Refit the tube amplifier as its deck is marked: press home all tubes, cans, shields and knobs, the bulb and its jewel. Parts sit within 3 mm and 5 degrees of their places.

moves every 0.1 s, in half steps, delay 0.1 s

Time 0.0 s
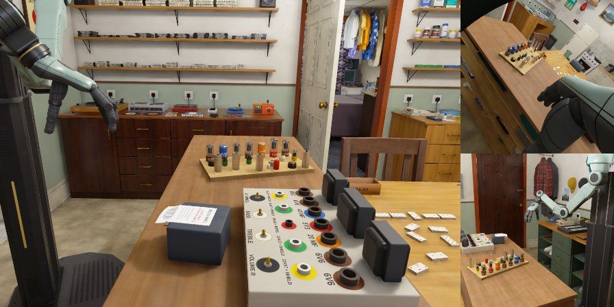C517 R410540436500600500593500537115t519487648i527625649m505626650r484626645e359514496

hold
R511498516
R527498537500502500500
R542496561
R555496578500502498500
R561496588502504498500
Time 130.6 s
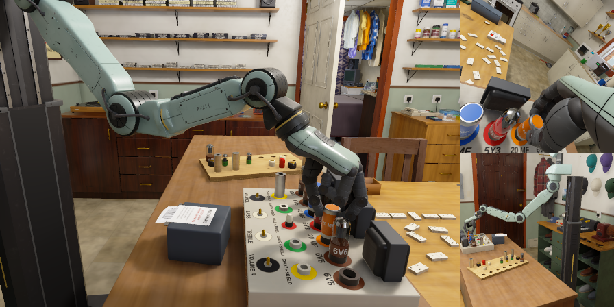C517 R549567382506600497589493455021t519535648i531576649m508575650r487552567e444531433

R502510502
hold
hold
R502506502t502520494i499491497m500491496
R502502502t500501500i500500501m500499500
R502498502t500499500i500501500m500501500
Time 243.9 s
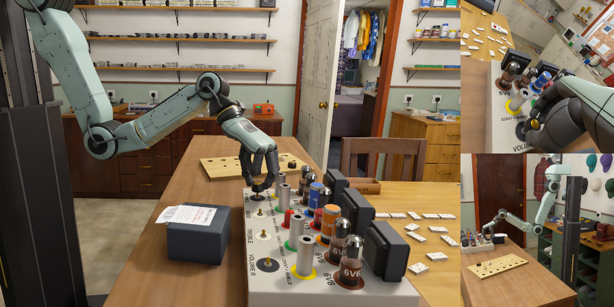C517 R519572430504600497576495435023t519533649i530576649m508574650r486552567e415555462

hold
R500506504
R500510506
R500516506
R500518502
R500518500
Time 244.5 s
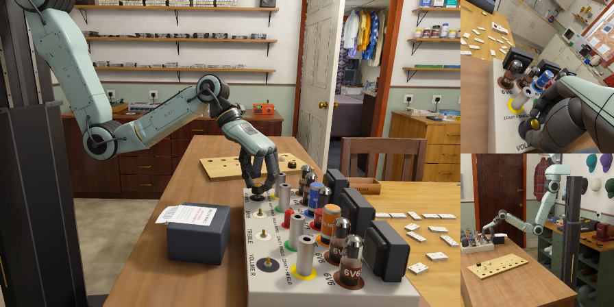C517 R519575431504600497576494435023t519533649i530576649m508574650r486552567e414555462

R500514500
R500508500
R500504500
hold
Rt500514496i500495499
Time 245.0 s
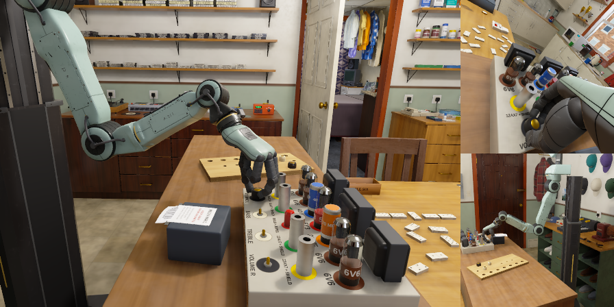C517 R519577431505600496576494435023t519533649i530576649m508574650r486552567e413556462

Rt500519495i499492498m499490496r500500501
R500512500t502533488i498485495m499483492r500500502
R500520500t505545480i497479492m499477488
R500530498r501500500
R500540500r500500499
R500542502t507546480i496480493m495478490
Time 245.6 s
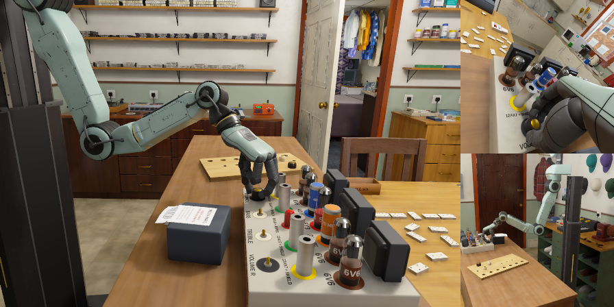C517 R519578430506600496576493435021t518533648i532574649m512574649r487552568e412556463

R500538502
R500528502
R500518498
R498514496
R498510496
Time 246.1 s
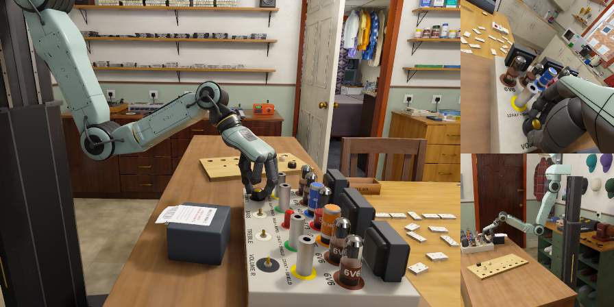C517 R519578431505600496576493436020t516534648i532573649m507574649r486551568e412556463

hold
R500512498t507544480i496480492
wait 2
R500508498t503524493i497490497m501489496
R500504498t500499500i499500500m500499500
R500500498m499500500
R500494498i500501500m499500500
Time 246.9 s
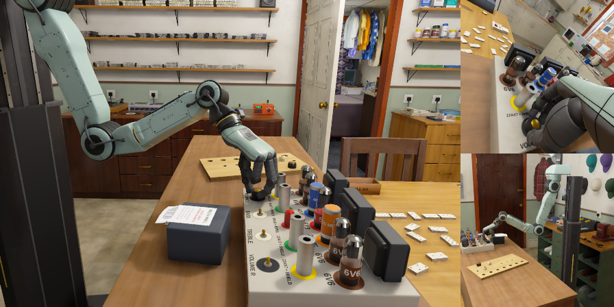C517 R519577431505600496576494435022t517533648i532574650m507574650r486551568e413556463

R500474500t500501500m500501500
R500450504t500500499i500501500
R505434520500498500500t500496500i500505500m501506500r500499502
R509430540t501494500i500508500m501509500r500499506
R516448567500496502500t502496501i499507500m501508500r500497508
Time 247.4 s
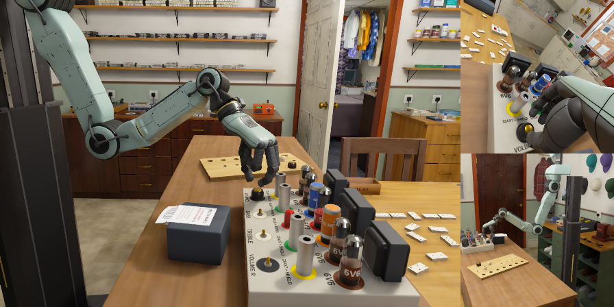C517 R519568432505600497576494436026t517531648i532577650m506576650r486551568e417554462

R521470587500494502500m501504500r500498508
R523486597500494500500t501500500r500499506
R523496599m501501500
R523502597502496500500
R521506595502494502500
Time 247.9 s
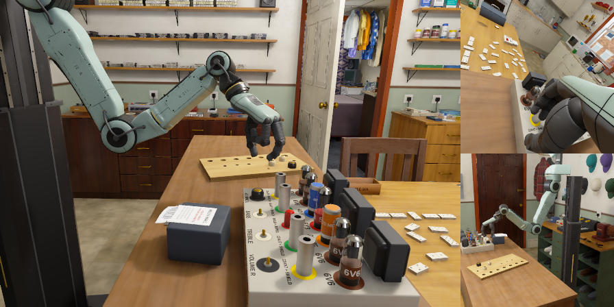C517 R525560456505600496579494439037t519528648i531584650m508584650r486549579e424552470

R521510595500494502500
R523510597500496500500
R523514599502496498500
R521516597502494498500
R521520595500494500500
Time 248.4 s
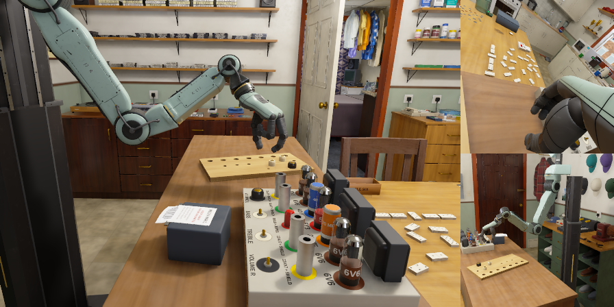C517 R531562483504600497581495442037t519528648i531584650m508584650r486549579e429548480

R521522595500494500500
R523524593
R521528591502496500500
R521532589502494500500
R519536583502494498500
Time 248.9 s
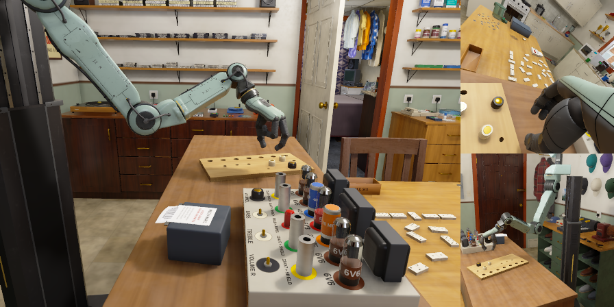C517 R537569509504600497584495446037t519528648i531584650m508584650r486549579e433543491

R514538562
R507536538500498500500
R505520516
hold
R498500498
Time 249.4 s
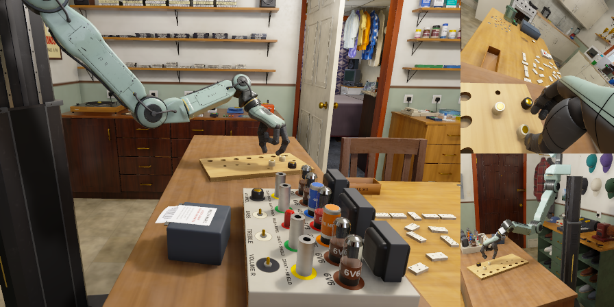C517 R541578524504600496585495448037t519528648i531584650m508584650r486549579e436540498

hold
R500500500
hold
R502512500t501503500i500497500m500497500
R500534500t501504500i500495500m500495500
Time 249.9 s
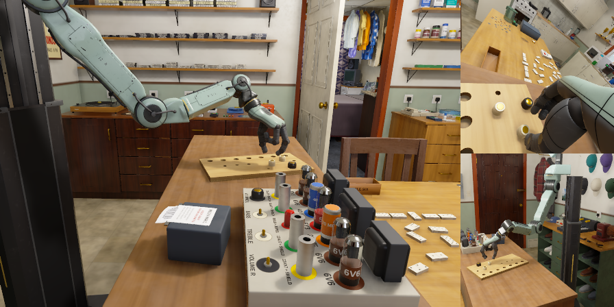C517 R541578524504600497586495448037t519528648i531584650m508584650r486549579e436540498

R500544500m500495500
R500538502t500503500i500495500m500495500
R500526500t500503500i500495500m500495500
R500514500t500503500i500495500m500495500
R500506500t500503500i500495500m500495500
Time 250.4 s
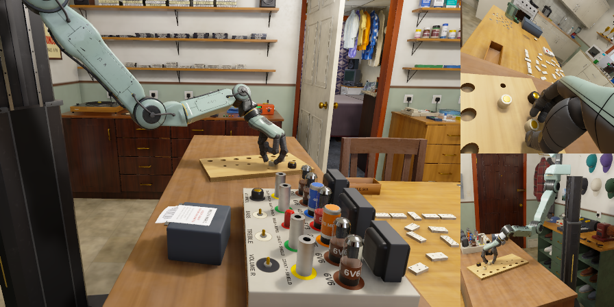C517 R541587524504600497586495448025t520533648i531577650m508577650r486549579e435541497

Rt500504500i500495500m500495500
Rt500499500i500499500m500495500
Rt500502499i499498499m500499499
Rt501508498i499496498m500498498r500500498
Rt501511498m500497498r500500496
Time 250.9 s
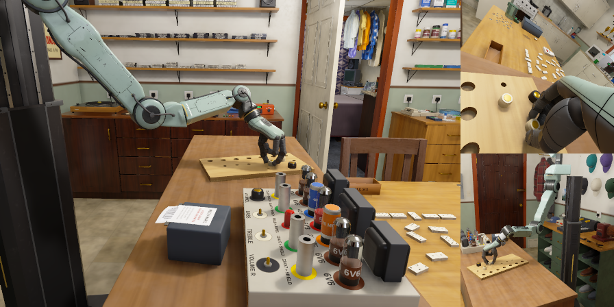C517 R541588524504600497586495448020t520533649i531572650m508571650r486549579e435541497

hold
Ri499495499r500500497
Rr500500497
R500490492r500501497
R497470480t500509498r500501497
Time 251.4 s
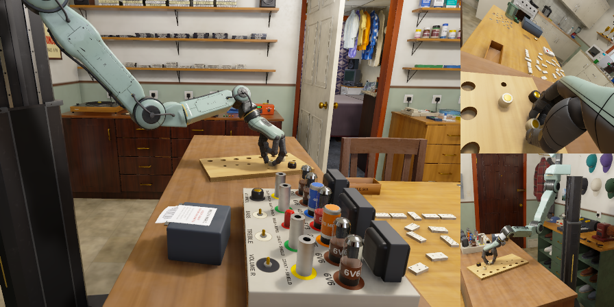C517 R541588524504600497586495448017t520536648i531572650m508572650r486549574e435541497

R493454456m499496498r500501497
R486450428t500511497i499493498m499494498r500501497
R481454411500502500500t501512497r500501497
R481458403t501514497i499492498m500494498
R481462403r500501498
